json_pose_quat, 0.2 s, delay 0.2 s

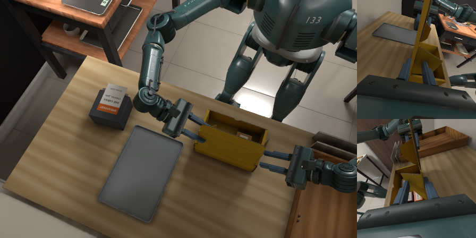R 563 -64 161, -15 89 -42, 99 15 -4, 37. L 540 136 161, 12 -89 -44, -99 -14 2, 28. Base. Camera 881 61 1014, -34 -23 -91, -52 85 -2
{"right": {"position": [0.563, -0.064, 0.161], "rotation": [0.416, -0.559, -0.633, -0.339], "gripper": 0.037}, "left": {"position": [0.540, 0.136, 0.161], "rotation": [0.356, 0.644, -0.550, 0.394], "gripper": 0.028}, "base": [0.000, 0.000, 0.000]}

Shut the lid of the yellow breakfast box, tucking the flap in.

{"right": {"position": [0.565, -0.056, 0.160], "rotation": [0.399, -0.546, -0.643, -0.359], "gripper": 0.007}, "left": {"position": [0.536, 0.133, 0.160], "rotation": [0.334, 0.632, -0.564, 0.413], "gripper": 0.031}}
